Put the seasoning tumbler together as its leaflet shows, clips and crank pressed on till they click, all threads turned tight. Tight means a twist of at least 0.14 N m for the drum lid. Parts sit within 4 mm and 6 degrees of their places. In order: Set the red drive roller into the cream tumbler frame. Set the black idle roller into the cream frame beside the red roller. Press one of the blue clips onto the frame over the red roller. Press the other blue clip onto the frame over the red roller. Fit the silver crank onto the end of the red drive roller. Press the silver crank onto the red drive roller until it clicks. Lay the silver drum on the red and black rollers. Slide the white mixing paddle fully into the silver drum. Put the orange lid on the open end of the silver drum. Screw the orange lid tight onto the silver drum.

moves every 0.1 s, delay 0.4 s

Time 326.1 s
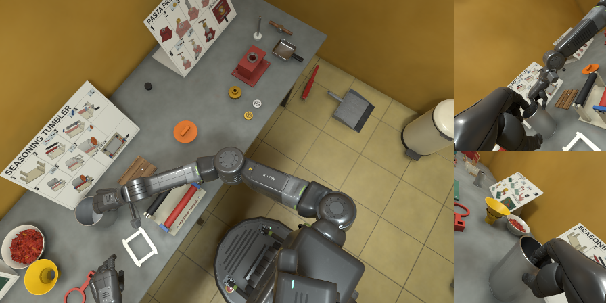C572 R391778286468594493408467481000t516541623i522553625m507552625r490541557l478541551e503731316 L417748241483589543532546417025t515481624i515425625m506456574r490460566l479461560e456713125

R529451514500503503500e521481536
R537453518499504504500e527483539
R545458520499505504500e535487541
R550461523499505504500
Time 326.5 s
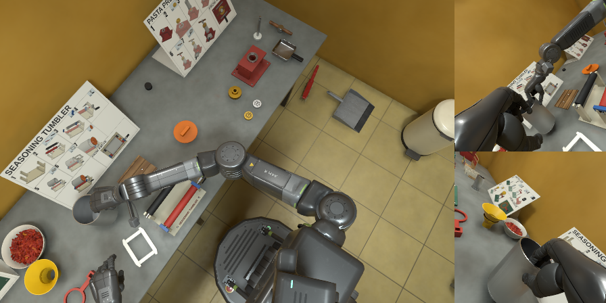C572 R392771286468594493408467481000t516540623i522553625m507552625r490543556l478542551e505727320 L417748241483589543532546418025t515481624i515425625m506456574r490460566l479461560e456713125

R554465524500505504500
R556467526500505504500
R557471527499505504500
R558475528499505504500t503536479e554493528
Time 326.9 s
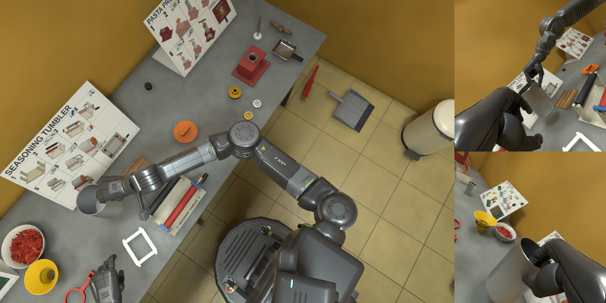C572 R405751293463593495408463486000t516540623i522553625m507552625r490543556l478542551e515721336 L417748241484589543532546418025t515481624i515425625m506456574r490460566l479461560e456713125

R555480526499504503500
R550485523500504503500
R540490518500503503500
R528494513500503502500
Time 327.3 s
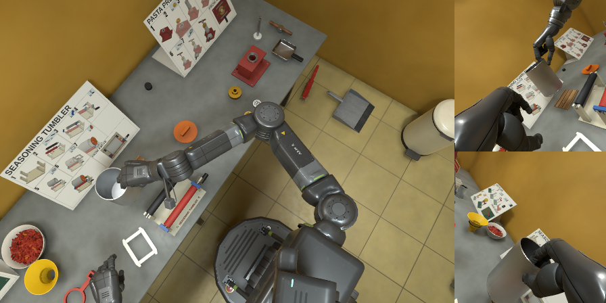C572 R422741302459591497409459492000t516540623i522553625m507552625r490543556l478542551e533719349 L417748241483589543532547418025t515481624i515425625m506456574r490460566l479461560e456713125

R517496508
hold
hold
R501499500500500501500
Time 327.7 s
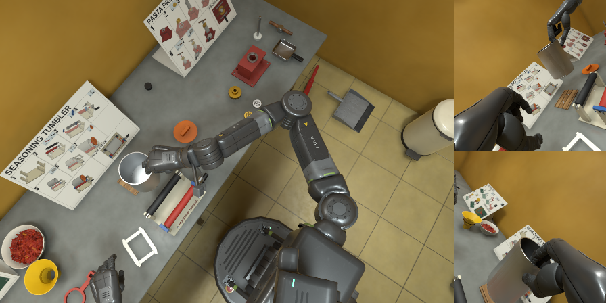C572 R444734313455589499411455498000t516540623i522553625m506552625r490543556l478542551e552717357 L417748241483589543532546417025t515481624i515425625m506456574r490460566l479461560e456713125

Rt502535480i497481490m498478485
hold
hold
R502497500500502499500
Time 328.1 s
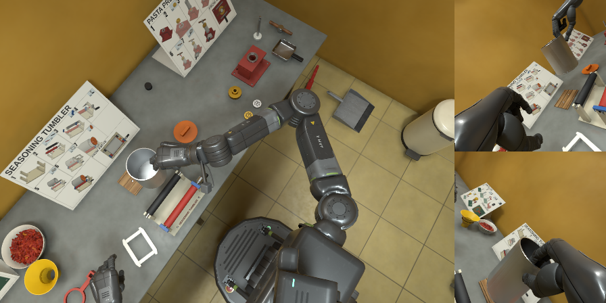C572 R448733315455589500411455500000t516540623i522553625m506552625r490543556l478542551e556717358 L417748241483589543532546417025t515481624i515425625m506456574r490460566l479461560e456713125

R502497500499504497500
R501497499498508493500
R501498499497511489500
R501498499497515486500
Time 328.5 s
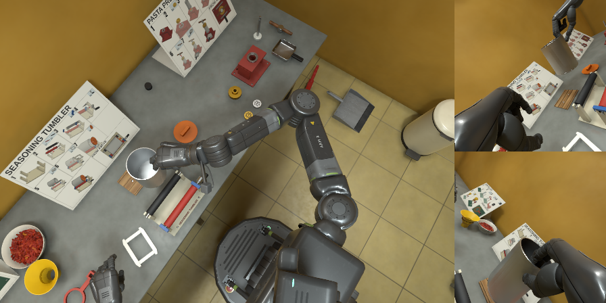C572 R448733315454589500411454500000t516540623i522553625m506552625r490543556l478542551e556717358 L417748241483589543532546417025t515481624i515425625m506456574r490460566l479461560e456713125

R501498499496517483500e469480492
R501497499495519482500
R502497499495519481500
R502498499494519482500
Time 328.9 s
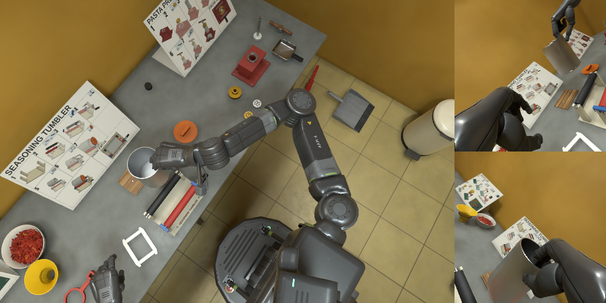C572 R448733315463593502407463509000t516540623i522553625m506552625r490543556l478542551e551715357 L417748241483589543532546417025t515481624i515425625m506456574r490460566l479461560e456713125

R502499500492518483500
R502499501490518484500
R503499501489518484500
R502499501488519484500
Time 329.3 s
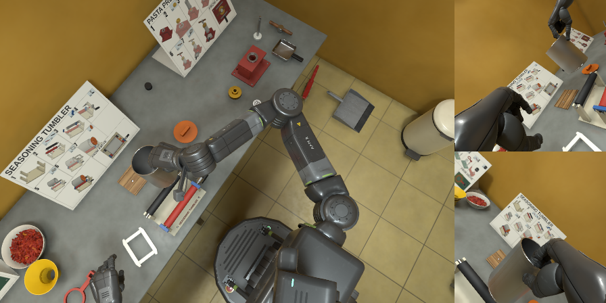C572 R449734314484599502406484530000t516540623i522553625m506552625r490543556l478542551e539708353 L417748241483589543532546417025t515481624i515425625m506456574r490460566l479461560e456714125

R502499501488518485500t501534481i497480490
R503500502487518485500e484495489
R504500502486518487500e489491492
R504500503485519488500i496482491e494491495
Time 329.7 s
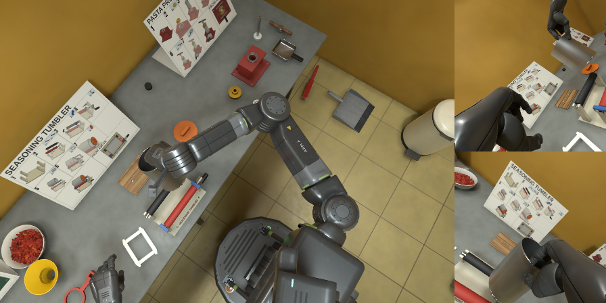C572 R450734314510599490417514555000t516541623i522553625m506552625r490543556l478542551e530704348 L417748241483589543532546417025t515481624i515425625m506456574r490460566l479461560e456714125

R504501503484519489500e497490497
R505501503483518490500e499493499
R505501502482518491500e502499501
R505501502482519492500
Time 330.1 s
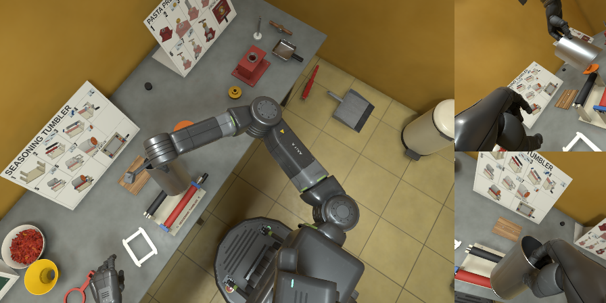C572 R451735313525592469438540568000t515540623i523552625m506552625r490543556l478542551e524702344 L417748241483589543532546418025t515481624i515425625m506456574r490460566l479461560e456713125

R506501502482519492500
R507502502481518493500
R507502502480518495500
R507503502480518498500
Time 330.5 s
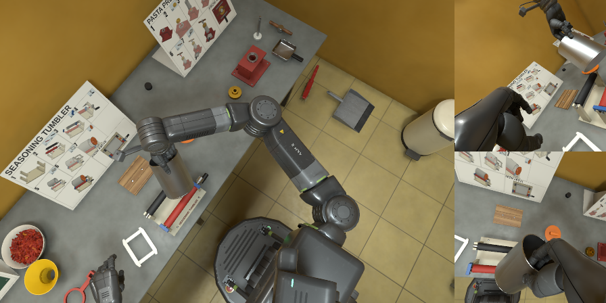C572 R452735313527580447460560570000t515540623i522553625m506551624r490543556l478542551e524700344 L417748241483589543532546417025t515481624i515425625m506456574r490460566l479461560e456713125

R507502502480518499500
R507502500480519499500t501536479
R507502500480519500500
R508502499480518501500
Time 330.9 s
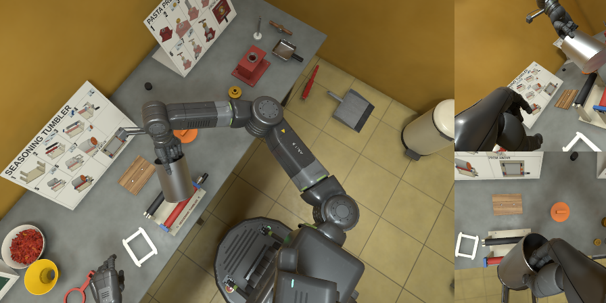C572 R454736313516559421486581557000t515539624i522552624m506550624r490543556l478542551e526706346 L417748241483589543532546417025t515481624i515425625m506456574r490460566l479461560e456713125

R508502500480518503500
R508503499480518504500
R508503499480518505500
R507505498482517506500
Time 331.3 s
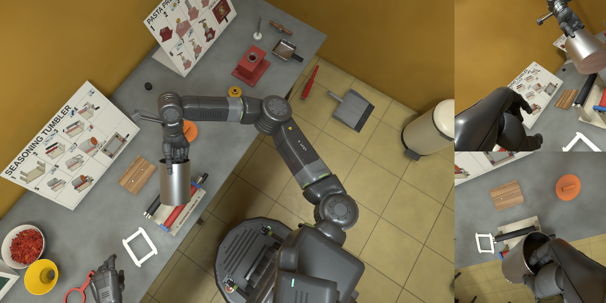C572 R455737312495536407500593536000t515539624i522552624m506550624r490543556l478542551e535714351 L417748241483589543532546417025t515481624i515425625m506456574r490460566l479461560e456713125

R505507497483516506500
R503511494486514506500t501537479m499481487
R501515492488512505500
R499519491491509505500
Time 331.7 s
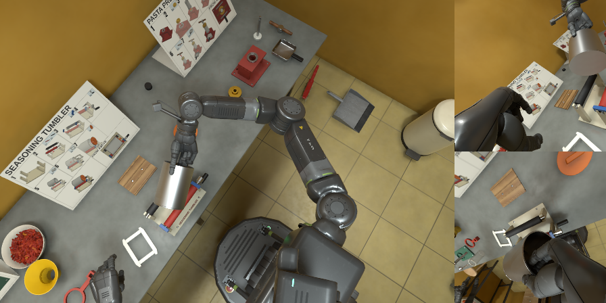C572 R456737312474514404502599513000t515539624i522552624m506550624r490543556l478542551e548724355 L417748241483589543532546417025t515481624i515425625m506456574r490460566l479461560e456713125

R498522491493506504500
R497521491495505503500
R497519492496504503500
R498513494497503502500
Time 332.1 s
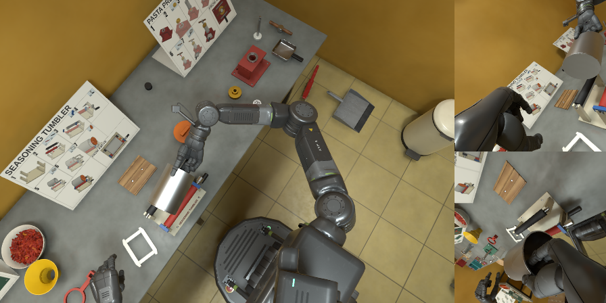C572 R457741311453490413495599491000t515538624i522552624m506550624r490543556l478542551e559733355 L417748241483589543532546417025t515481624i515425625m506456574r490460566l479461560e456713125

R499508496498502502500
R500503498498501501500
R501500499
hold
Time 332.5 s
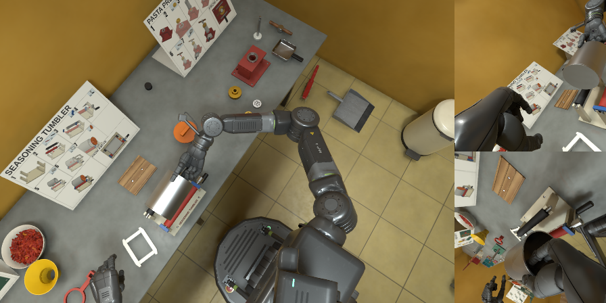C572 R455749307447482417490598485000t515538624i522552624m506550624r490543556l478542551e562740353 L417748241483589543532546417025t515481624i515425625m506456574r490460566l479461560e456713125

hold
R501500500
R500503500
R500507499500501500500
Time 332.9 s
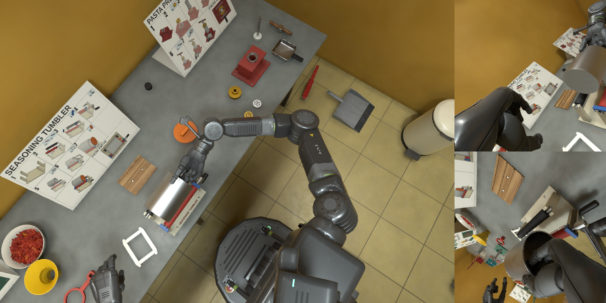C572 R454752306445479419488598483000t515538624i522552624m506550624r490543556l478542551e563742353 L417748241483589543532546417025t515481624i515425625m506456574r490460566l479461560e456713125

R499509499501501499500
R499512499502501499500
R499513500501501499500
R500513500501501499500
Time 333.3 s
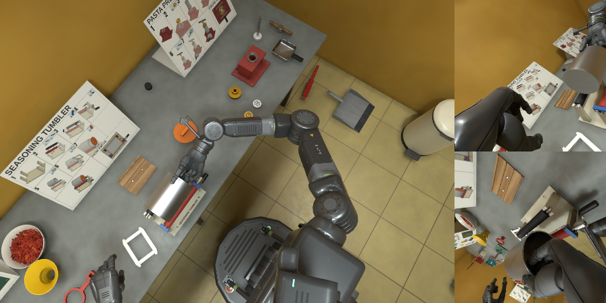C572 R455752306445480419489598483000t515538624i522552624m506550624r490543556l478542551e563742352 L417748241483589543532546417025t515481624i515425625m506456574r490460566l479461560e456713125

R500511500
R500508500
R501506499t500538478m499482488
R501503500
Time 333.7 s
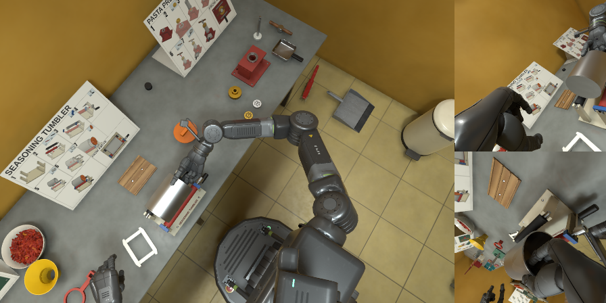C572 R454758306444483419490598486000t515538624i522552624m506550624r490543556l478542551e563743352 L417748241483589543532546417025t515481624i515425625m506456574r490460566l479461560e456713125

hold
R501501500
hold
hold
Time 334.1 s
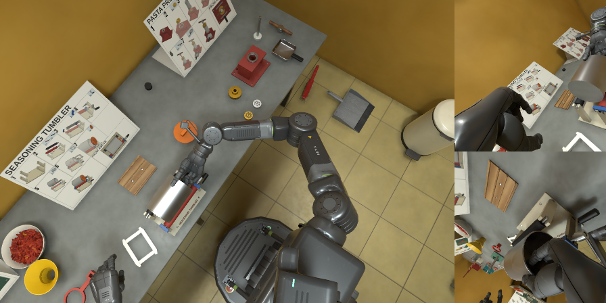C572 R453762306443484419491599487000t515538624i522551624m506550624r490543556l478542551e562745351 L417748241483589543532546417025t515481624i515425625m506456574r490460566l479461560e456713125

hold
hold
hold
hold
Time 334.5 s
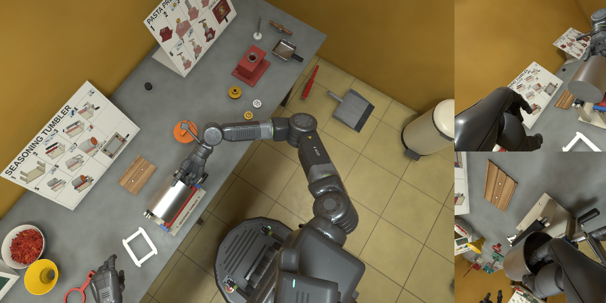C572 R453762306443483419491599486000t515538624i522551624m506550624r490543556l478542551e562745351 L417748241483589543532546418025t515481624i515425625m506456574r490460566l479461560e456713125

hold
hold
hold
hold
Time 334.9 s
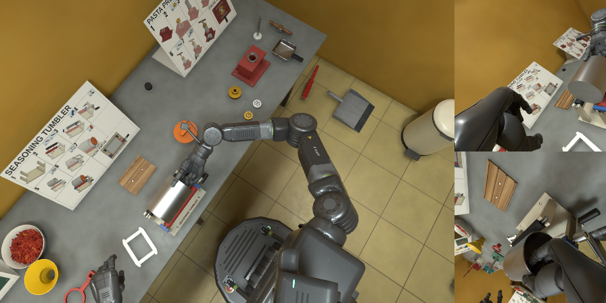C572 R453762306443483419491599486000t515538624i522551624m506550623r490543556l478542551e562745351 L417748241483589543532546418025t515481624i515425625m506456574r490460566l479461560e456713125

hold
hold
hold
hold
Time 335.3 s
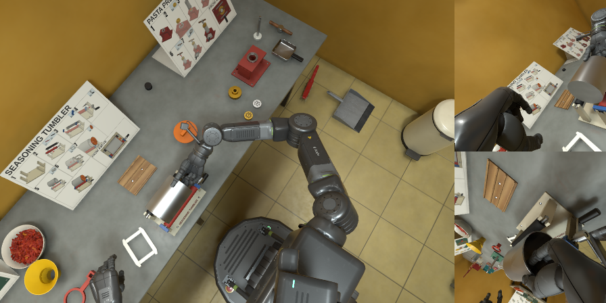C572 R453762306443483419491599486000t515538624i522551624m506550624r490543556l478542551e562745351 L417748241483589543532546418025t515481624i515425625m506456574r490460566l479461560e456713125

Ri497484492m499483489
hold
hold
hold
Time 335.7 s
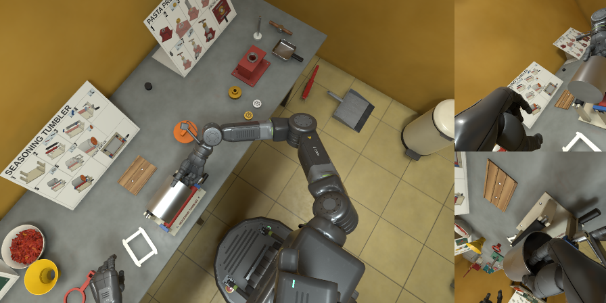C572 R453762306443483419491599486000t515538624i522551624m506550624r490543556l478542551e562745351 L417748241483589543532546418025t515481624i515425625m506456574r490460566l479461560e456713125

hold
hold
hold
hold
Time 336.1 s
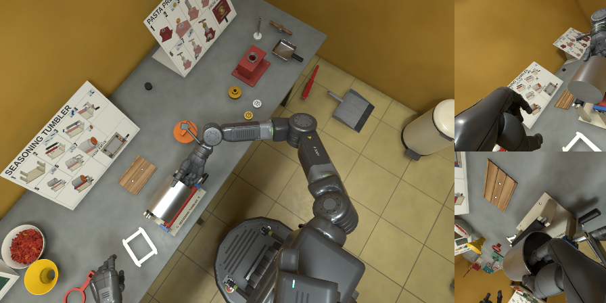C572 R453762306443484419491599486000t515538624i523551624m506550624r490543556l478542551e562745351 L417748241483589543532546418025t515481624i515425625m506456574r490460566l479461560e456713125

hold
hold
R502500502500500500500t499527488i498490496m499489494
Rt499507498i500498499m500497499
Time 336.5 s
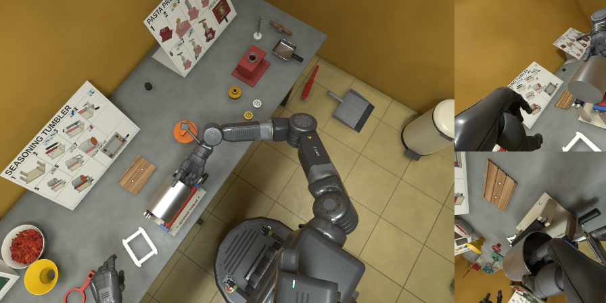C572 R453762306443484419491599486000t515538624i523551624m506550624r490543556l478542551e562745351 L417748241483589543532547418025t515481624i515425625m506456574r490460566l479461560e456713125

Rt500499500i500501500m500501500
Ri500502500m499502500
Rt499499499i500502500m500502500
Rt500499499i500502500m499503500
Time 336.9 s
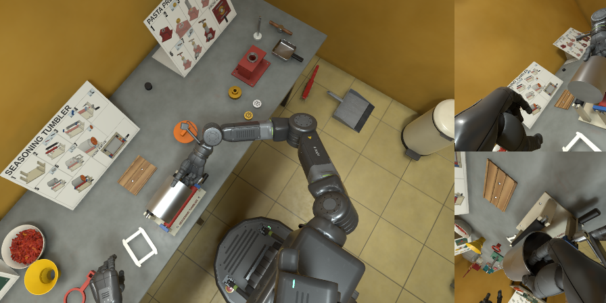C572 R453762306443484419491599486000t515538624i523551624m507550624r490543556l478542551e562745351 L417748241483589543532546418025t515481624i515425625m506456574r490460566l479461560e456713125

Rt500495499i500507500m499508500r500499502l500499501
Rt500489500i500513501m500514501r500500504l500500503
Rt500489500i500514501m500515501r500499504l500499504
Rt500493501r500497504
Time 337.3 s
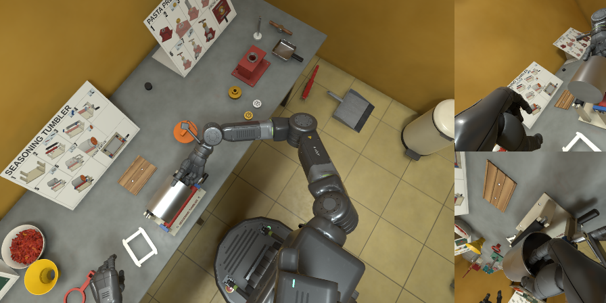C572 R454762306443484419491599486003t515535624i523553624m507552624r490543556l478542551e562745351 L417748241483589543532546417025t515481624i515425625m506456574r490460566l479461560e456713125

Rr500497504l501497504
Rr500499505l501498503
Ri500501500m500501501l501499503
Rr500500502
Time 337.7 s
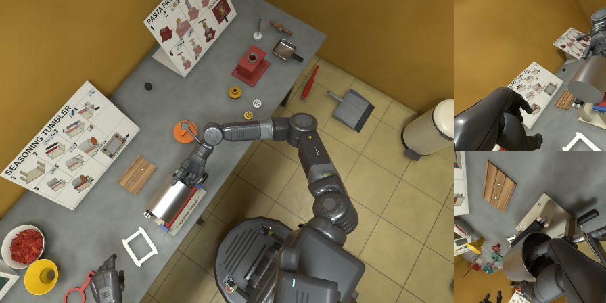C572 R454762306443484419491599486025t515525624i523566625m506565625r490543559l478541554e563745351 L417748241483589543532546417025t515481624i515425625m506456574r490460566l479461560e456713125

Rr500500501l500500501
Rl500500501
hold
hold
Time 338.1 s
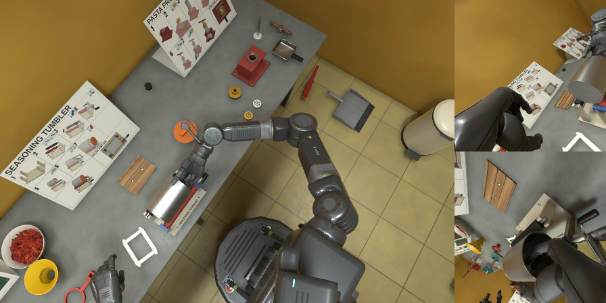C572 R454762306443484419491599486032t515523625i523570625m506570625r490540565l479539558e562745351 L417748241483589543532546417025t515481624i515425625m506456574r490460566l479461560e456713125

R501499501
R503499503
R506499508
R510499514
R514497520
R518493525
R521490529502500501500
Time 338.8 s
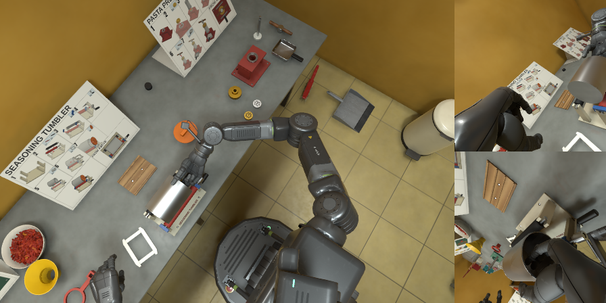C572 R454762307443484419491599486033t515523625i523570625m506570626r490540566l478539560e563745351 L417748241483589543532546418025t515481624i515425625m506456574r490460566l479461560e456713125

R521486529505498503500
R518485525509495505500
R513486519515492507500
R509490513520490509500
